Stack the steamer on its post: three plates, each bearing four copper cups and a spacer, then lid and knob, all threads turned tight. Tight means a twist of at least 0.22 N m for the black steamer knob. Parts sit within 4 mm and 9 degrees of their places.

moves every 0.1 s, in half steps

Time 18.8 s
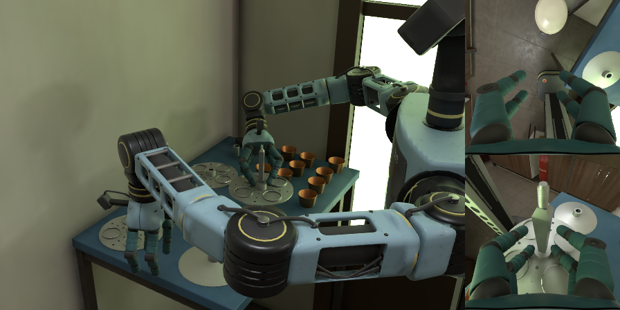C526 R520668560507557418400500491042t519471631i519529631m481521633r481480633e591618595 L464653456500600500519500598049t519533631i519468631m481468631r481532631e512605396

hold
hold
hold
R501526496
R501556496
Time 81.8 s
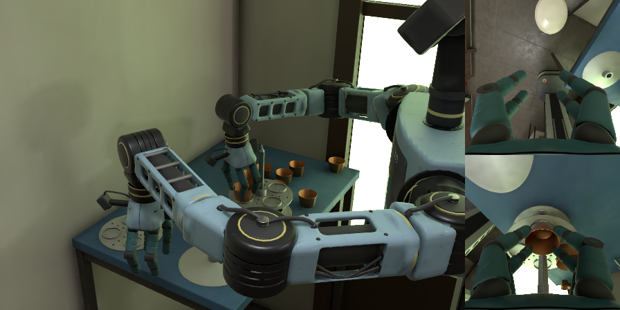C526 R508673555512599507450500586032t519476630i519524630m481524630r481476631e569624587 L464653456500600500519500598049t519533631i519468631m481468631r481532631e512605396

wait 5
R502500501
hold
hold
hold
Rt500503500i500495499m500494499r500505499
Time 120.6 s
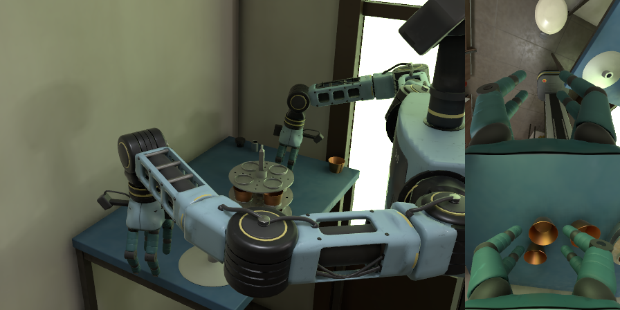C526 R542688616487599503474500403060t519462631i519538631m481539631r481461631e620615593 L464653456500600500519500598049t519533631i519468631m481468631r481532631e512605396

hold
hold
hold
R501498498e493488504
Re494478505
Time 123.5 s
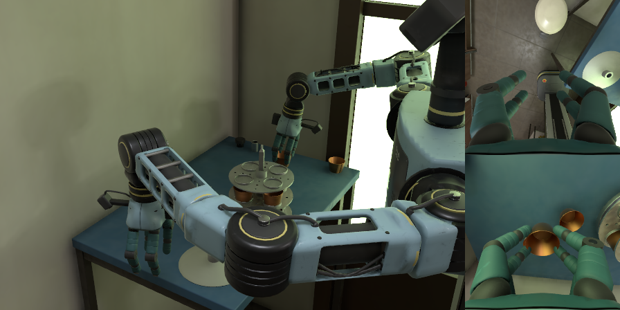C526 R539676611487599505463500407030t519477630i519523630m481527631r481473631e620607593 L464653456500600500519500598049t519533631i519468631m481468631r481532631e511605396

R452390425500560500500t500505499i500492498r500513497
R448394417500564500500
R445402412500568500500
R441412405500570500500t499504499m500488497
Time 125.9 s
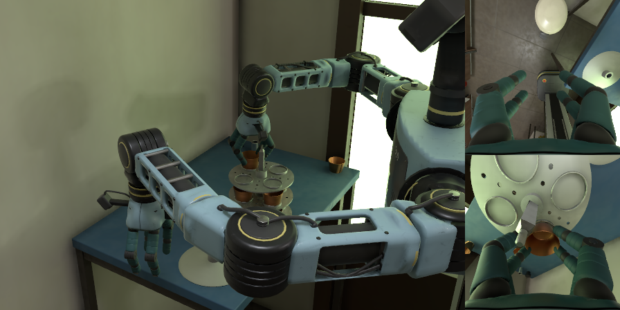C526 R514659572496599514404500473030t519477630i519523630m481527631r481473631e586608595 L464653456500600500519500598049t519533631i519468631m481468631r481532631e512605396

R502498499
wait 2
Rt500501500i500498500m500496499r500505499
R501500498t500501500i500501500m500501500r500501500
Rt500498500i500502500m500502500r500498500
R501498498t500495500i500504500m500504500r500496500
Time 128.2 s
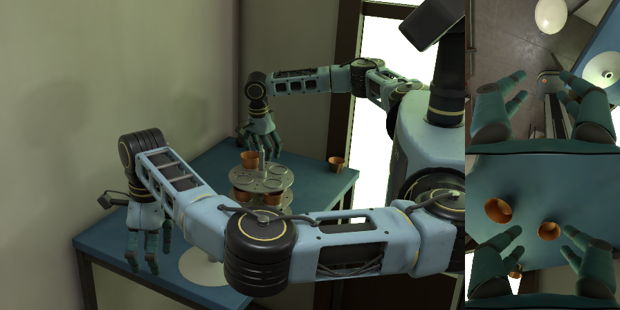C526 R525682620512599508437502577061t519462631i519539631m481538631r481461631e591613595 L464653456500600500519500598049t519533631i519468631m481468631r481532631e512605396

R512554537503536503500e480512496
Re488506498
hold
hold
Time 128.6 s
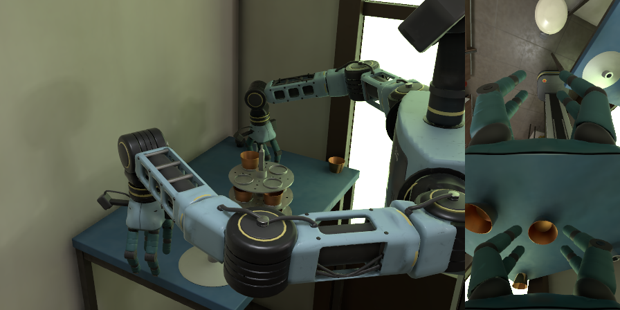C526 R526688624512599507449500586061t519462631i519539631m481538631r481461631e589614595 L464653456500600500519500598049t519533631i519468631m481468631r481532631e512605396

hold
hold
R501518498t500506500i500494500m500494500r500506500
R501536498t500512500i500488500m500488500r500512500
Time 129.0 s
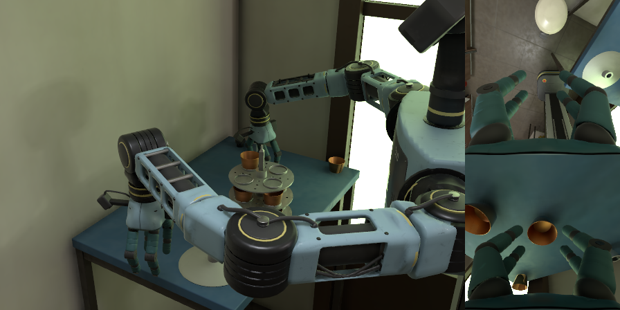C526 R526690625512599507450500586055t519465631i519536631m481536631r481464631e589614595 L464653456500600500519500598049t519533631i519468631m481468631r481532631e512605396

R501540498t500512500i500488500m500488500r500512500
R501532498t500511500i500488500m500488500r500512500
Rt500503499i500495499m500495499r500505499
Rt500505498i500491497m500491498r500509498
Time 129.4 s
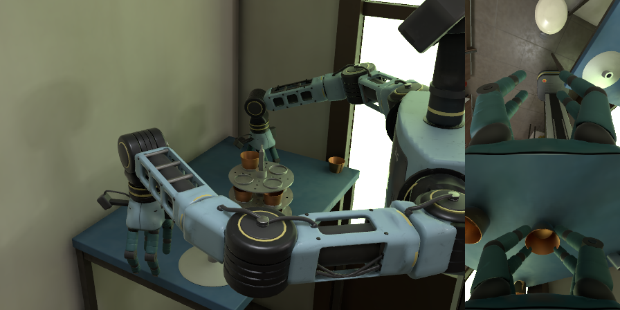C526 R526695625512599507450500586034t519475631i519525631m481526631r481474631e588616594 L464653456500600500519500598049t519533631i519468631m481468631r481532631e511605396

Rt499507498i500488497m500488497r500512497
R503494497i500489497r500511497
R503464497
R500428494
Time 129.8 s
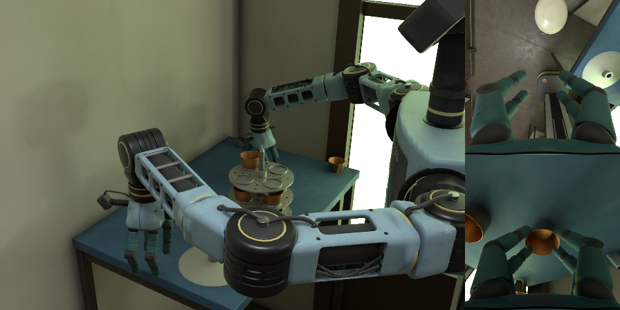C526 R526693625512599507450500586031t519476630i519524631m481525630r481476630e588615595 L464653456500600500519500598049t519533631i519468631m481468631r481532631e512605396

R488398478
R474384455
R459388429
R446394410
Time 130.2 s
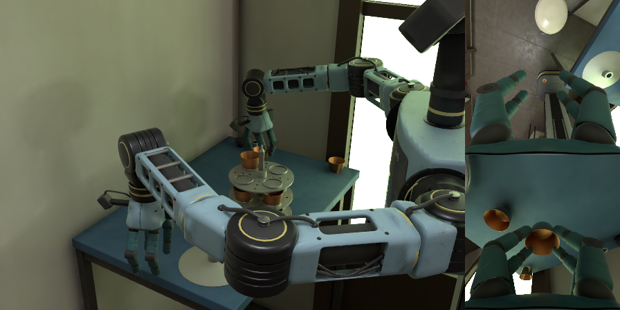C526 R522676618511599507450499586031t519476630i519524631m481525630r481476630e590612595 L464653456500600500519500598049t519533631i519468631m481468631r481532631e512605396

R438402400
R434404394e440480490
R433408392e436480485
R433412390e427480480
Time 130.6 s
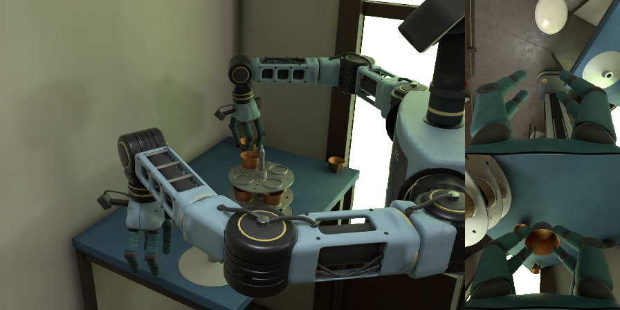C526 R511661602512599507450499586031t519476630i519524631m481525630r481476630e583609594 L464653456500600500519500598049t519533631i519468631m481468631r481532631e511605396

R431428383e419482471
R426444377e412486467
R422464372e406490459
R427478369e411490454
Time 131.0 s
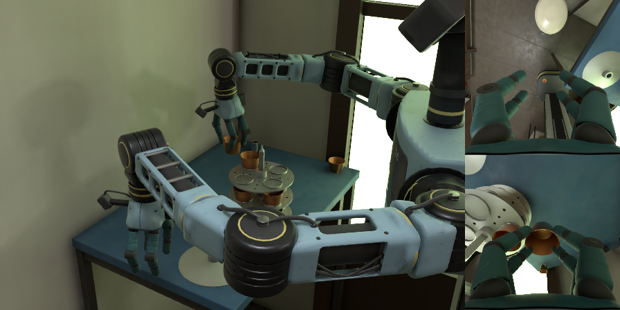C526 R500653583512599508449500586031t519476630i519524631m481525630r481476630e571607589 L464653456500600500519500598049t519533631i519468631m481468631r481532631e512605396

R453490367e428498461
R488496369e456500474
R537498379
R574500395
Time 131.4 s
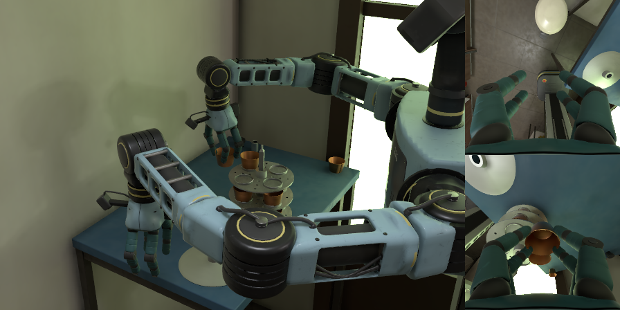C526 R498652563512599508449499586031t519476630i519524631m481525630r481476630e563606585 L464653456500600500519500598049t519533631i519468631m481468631r481532631e512605396

R583510421
R570520448
R544532472
R521538486
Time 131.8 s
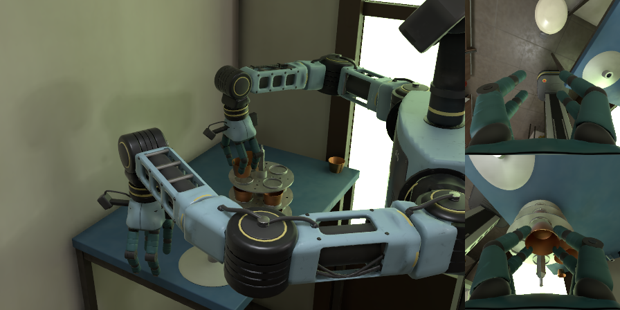C526 R508656555511599508449499586031t519476630i519524631m481525630r481476630e568608588 L464653456500600500519500598049t519533631i519468631m481468631r481532631e512605396

R510532495
R505518497498500499500
hold
hold
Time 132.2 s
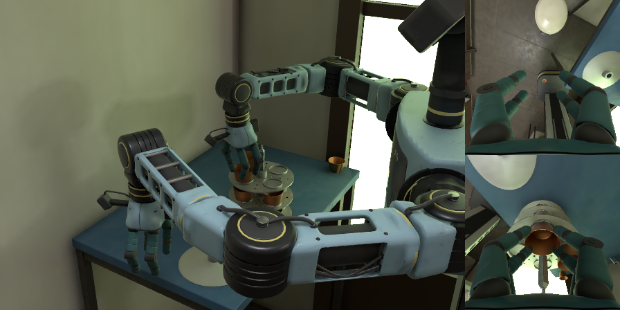C526 R509659555512599507449500586031t519476630i519524631m481525630r481476630e569609588 L464653456500600500519500598049t519533631i519468631m481468631r481532631e512605396

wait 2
R501500498t500505499i499493498m499492498r499508498
Rt500502500i500498500m500497500r500503500
Rt500499500i500501500m500501500r500499500
R502498499t500497500i500503500m500503500r500497500
R502484499t500495500i500505500m500505500r500495500
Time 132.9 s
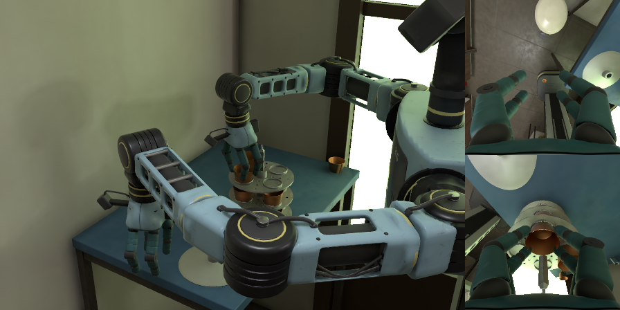C526 R509659554512599507449500586035t519474631i519526631m481526631r481474631e569609588 L464653456500600500519500598049t519533631i519468631m481468631r481532631e512605396

R506468502500498500500t500493500i500507500m500507500r500493500
R520452517500492500500m500505500r500495500
R541446537500482500500
R568458565500472500500
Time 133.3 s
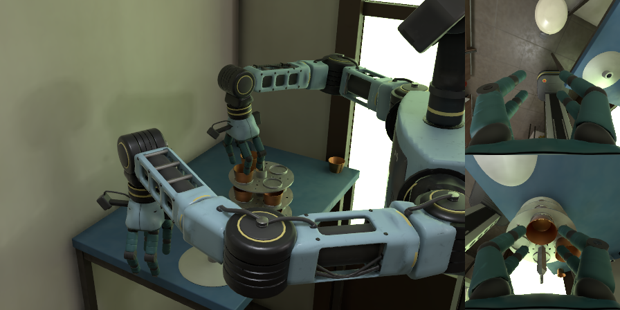C526 R511653557511599507446500584048t519468631i519532631m481532631r481468631e571608590 L464653456500600500519500598049t519533631i519468631m481468631r481532631e512605396

R591476586501462498500
R606490599501456498500
R612496605501452498500
R614500606501452498500
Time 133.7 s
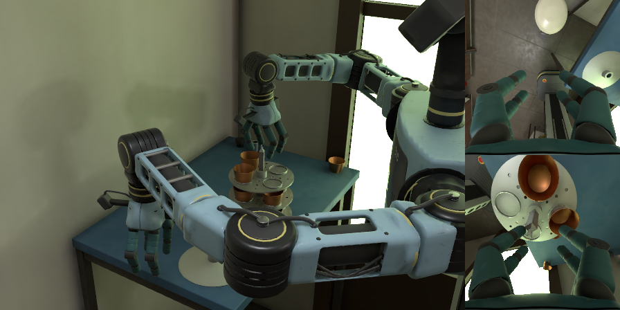C526 R525650571509599509429500571049t519468631i519532631m481532631r481468631e590607595 L464653456500600500519500598049t519533631i519468631m481468631r481532631e512605396

R614504606502452499500
R613518603502450499500
R610536600502450499500
R603558596501450496500e626498471
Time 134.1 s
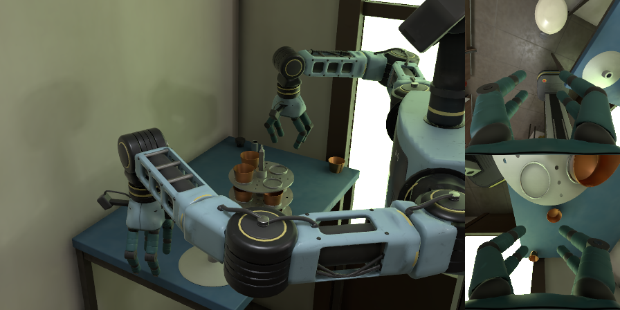C526 R542653588506599512413499550049t519468631i519533631m481532631r481468631e614606595 L464653456500600500519500598049t519533631i519468631m481468631r481532631e511605396

R596576590501450498500e609500466
R590590584502450499500e593500463
R587598579502452499500e580496464
R587600577502452499500e569496465
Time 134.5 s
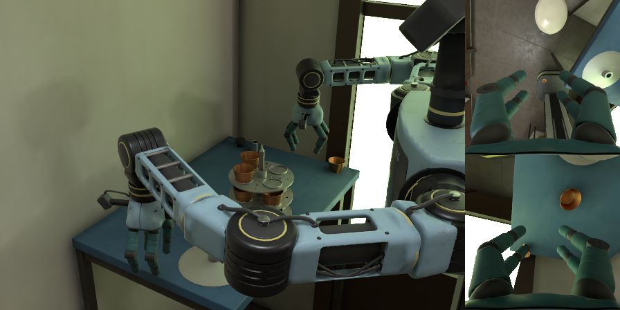C526 R556666602503599513403500525049t519468631i519533631m481532631r481468631e630606590 L464653456500600500519500598049t519533631i519468631m481468631r481532631e511605396

R587598579502454499500e558492467
R588588587502462501500
R590576594502470501500
R594560604
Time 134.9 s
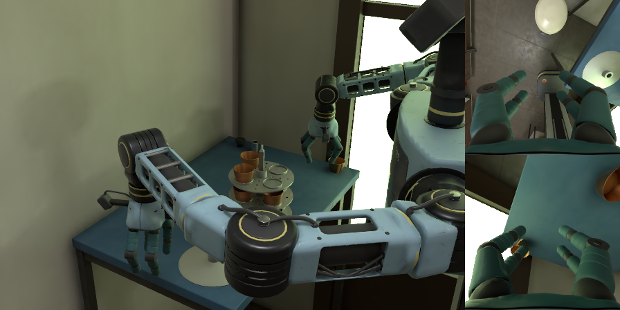C526 R569681616501599513400500503049t519468631i519533631m481532631r481468631e638605585 L464653456500600500519500598049t519533631i519468631m481468631r481532631e511605396

R595546608
R583534598e511506493
R569522582
R544514553
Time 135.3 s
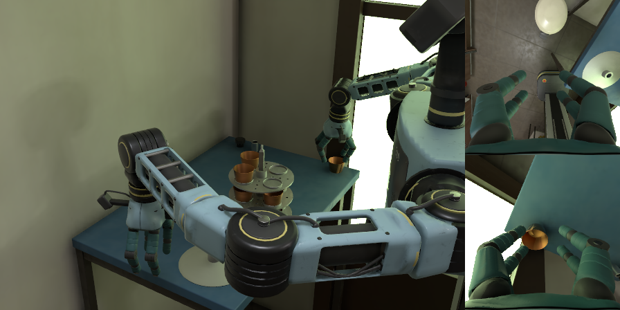C526 R582688632500599513400500499049t519468631i519533631m481532631r481468631e640605583 L464653456500600500519500598049t519533631i519468631m481468631r481532631e511605396

hold
hold
hold
hold
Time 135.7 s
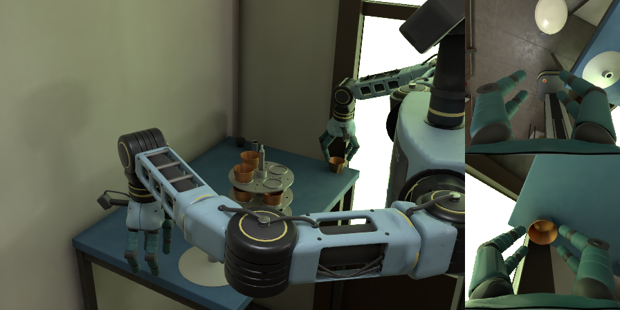C526 R584689636500599514400500499049t519468631i519533631m481532631r481468631e640605583 L464653456500600500519500598049t519533631i519468631m481468631r481532631e511605396

R501512498
R501524496
R501534496
R501534496
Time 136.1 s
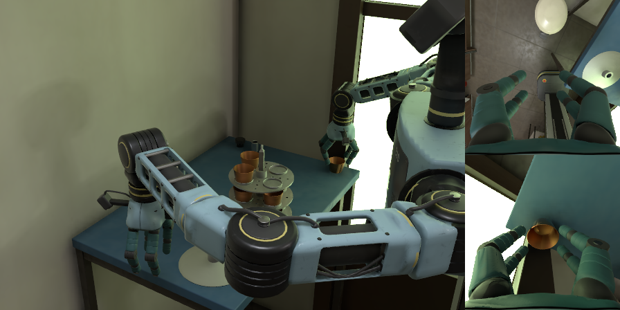C526 R584692635500599514400500499049t519468631i519533631m481532631r481468631e639605584 L464653456500600500519500598049t519533631i519468631m481468631r481532631e511605396

R501524498500500500500
hold
hold
R501500496
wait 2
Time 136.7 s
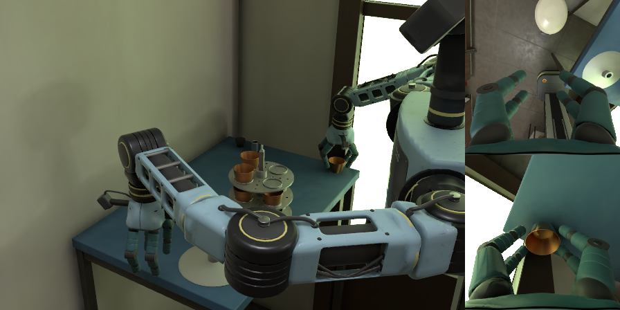C526 R584695635500599514400500499049t519468631i519533631m481532631r481468631e638606585 L464653456500600500519500598049t519533631i519468631m481468631r481532631e511605396

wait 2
Rt500510500i500489500m500490500r500510500
R502496499t500503500i500495500m500495500r500505500
Rt500503500
R501490498t500504500i500495500m500495500r500505500
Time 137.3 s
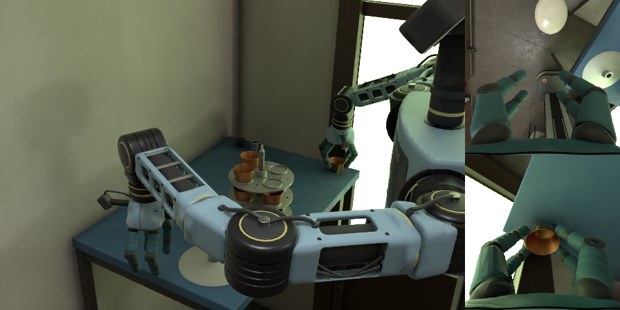C526 R584695635500599514400500499039t519472631i519527631m481527631r481473631e638606585 L464653456500600500519500598049t519533631i519468631m481468631r481532631e511605396

R501462498
R498428493500498500500t500501500i500499500r500501500
R485404474500492500500t500502500i500496499m500496499r500504499
R468398448500482500500t500505498i500490497m500491497r500509497e527490479
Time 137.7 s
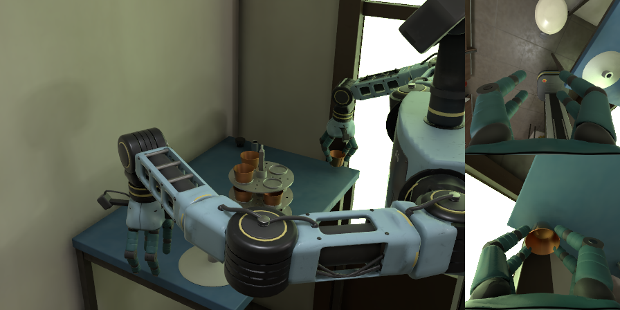C526 R584687635500599514400500498035t519474631i519526631m481525631r481474631e641604583 L464653456500600500519500598049t519533631i519468631m481468631r481532631e511605396

R449408420500472500500t500509497i500486496m500487496r500514496
R434422401500464500500t500508498
R425432387500460500500m500489497
R423436382500458500500
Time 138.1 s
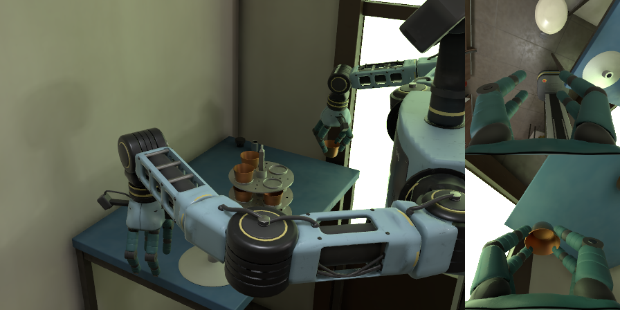C526 R575673621498599514402500482032t519476630i519524631m481524630r481476630e644603581 L464653456500600500519500598049t519533631i519468631m481468631r481532631e511605396

R421438380500456500500e488504511
R421438380498456499500
R421438380498456499500
R421438380498458499500
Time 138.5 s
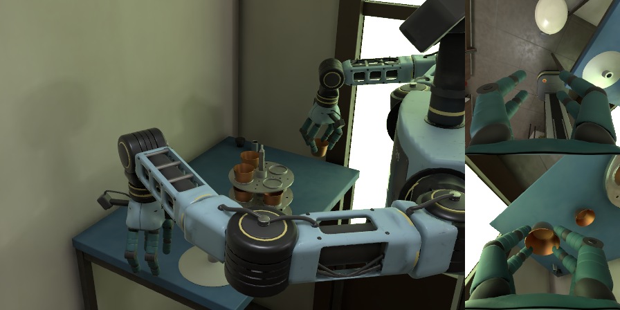C526 R562664603495599513409501460032t519476630i519524631m481524630r481476630e641603583 L464653456500600500519500598049t519533631i519468631m481468631r481532631e511605396

R420440378498458501500
R418444377498458501500
R419454375498456501500
R417466373498456499500
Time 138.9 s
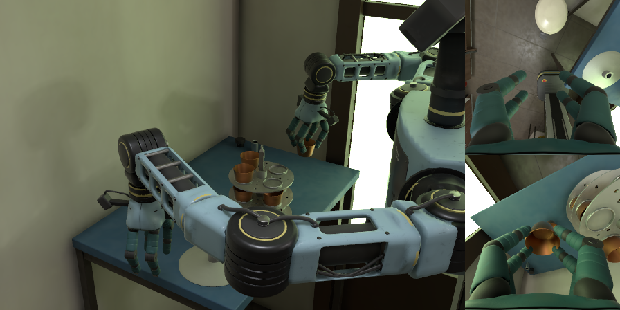C526 R550655584492599512420500440032t519476630i519524631m481524630r481476630e630604589 L464653456500600500519500598049t519533631i519468631m481468631r481532631e511605396

R416478370500456500500
R414488369500456500500
R414494369499456502500
R419500375498458501500
